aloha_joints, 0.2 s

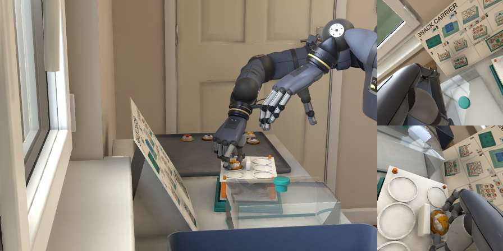R joints 79 16 -86 84 65 -55 24, 584 66 861, 0 0 -100, 67 74 0, 31, tips 15 15 108, 16 77 107, 6 44 65, -10 42 59, -22 41 53. L joints 94 69 -72 111 74 -82 42, 534 320 1052, 0 0 -100, -100 0 0, 96, tips 15 12 123, 21 -106 124, 4 -106 125, -13 -107 122, -28 -104 102. Torso joints 626. Base. Camera 1061 1617 1411, -21 -94 -26, -98 22 0
[1.640, 1.196, -1.264, 1.939, 1.296, -1.429, 0.732, 1.00, 0.015, 0.012, 0.123, 0.021, -0.106, 0.124, 0.004, -0.106, 0.125, -0.013, -0.107, 0.122, -0.028, -0.104, 0.102, 1.371, 0.285, -1.503, 1.464, 1.129, -0.960, 0.422, 0.32, 0.015, 0.015, 0.108, 0.016, 0.077, 0.107, 0.006, 0.044, 0.065, -0.010, 0.042, 0.059, -0.022, 0.041, 0.053, 0.626, 0.000, 0.000, 0.000]

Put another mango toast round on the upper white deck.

[1.640, 1.196, -1.264, 1.939, 1.297, -1.429, 0.732, 1.00, 0.015, 0.012, 0.123, 0.021, -0.106, 0.124, 0.004, -0.106, 0.125, -0.013, -0.107, 0.122, -0.028, -0.104, 0.102, 1.373, 0.288, -1.501, 1.470, 1.130, -0.964, 0.424, 0.35, 0.015, 0.012, 0.111, 0.015, 0.081, 0.112, 0.006, 0.043, 0.069, -0.010, 0.041, 0.062, -0.022, 0.041, 0.054, 0.626, 0.000, 0.000, 0.000]
